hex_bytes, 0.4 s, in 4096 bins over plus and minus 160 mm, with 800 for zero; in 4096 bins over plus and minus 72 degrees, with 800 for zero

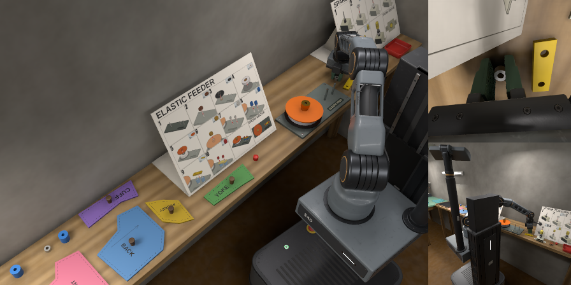R 504 1090 1315, 9 99 14, 86 0 -52, 17. Base. Camera 1906, 0 75 66, 100 0 0

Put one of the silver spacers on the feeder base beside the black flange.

8108007AA800800800FF2800800800
